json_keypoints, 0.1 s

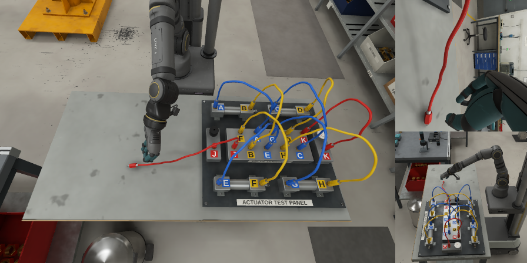R 559 -64 915, 11 -56 -82, 96 26 -5, 12, tips 13 22 104, 13 57 105, 5 37 63. Base. Camera 753 80 1482, -45 4 -89, -2 100 5
{"arm": {"points": [545.2, 3.1, 1013.3, 543.3, -68.7, 915.9, 574.4, -60.3, 914.4], "thumb": [12.8, 21.9, 104.0], "index": [13.1, 56.7, 104.8], "middle": [4.8, 36.6, 63.1]}, "base": [0.0, 0.0, 0.000]}

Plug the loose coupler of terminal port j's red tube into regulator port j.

{"arm": {"points": [560.0, -21.1, 977.8, 551.5, -93.1, 880.8, 583.2, -89.5, 880.7], "thumb": [12.8, 22.0, 104.0], "index": [13.1, 57.4, 104.9], "middle": [4.7, 36.5, 63.9]}, "base": [0.1, 0.0, 0.000]}
